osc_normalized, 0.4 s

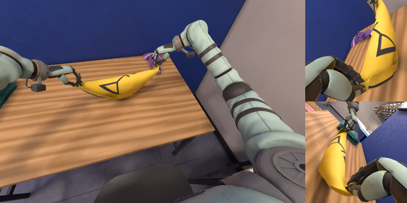R 593 -178 1019, 8 25 -97, 29 92 26, 0, tips 14 41 102, 19 46 105, 4 45 104. L 549 194 1002, 9 -8 -99, -75 66 -12, 0, tips 15 -37 103, 19 -47 105, 4 -46 104. Base. Head -15 45. Camera 149 -21 1338, 57 -18 -80, -26 -97 4

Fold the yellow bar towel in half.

[0.081, 0.038, 0.268, -0.009, -0.008, -0.045, 1.00, 0.000, 0.000, 0.000, 0.000, 0.000, 0.000, 0.000, 0.000, 0.000, 0.203, 0.167, 0.318, -0.043, -0.042, -0.042, 1.00, 0.000, 0.000, 0.000, 0.000, 0.000, 0.000, 0.000, 0.000, 0.000, 0.000, 0.000, 0.000, 0.000, 0.000]
